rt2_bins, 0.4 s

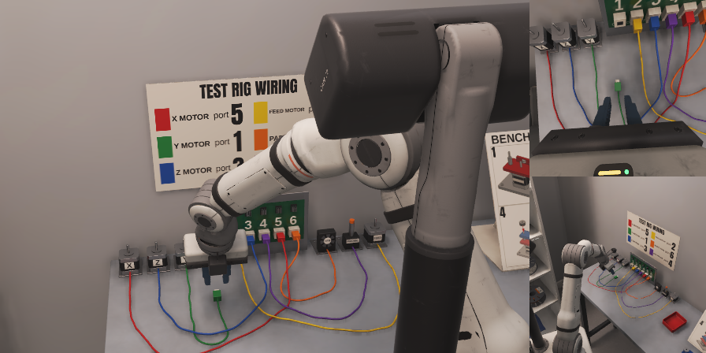R 439 464 927, 39 12 -91, 29 -96 0, 24. Camera -502 225 1597, 89 14 -43, 15 -99 -1

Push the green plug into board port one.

0 133 130 117 128 128 126 200
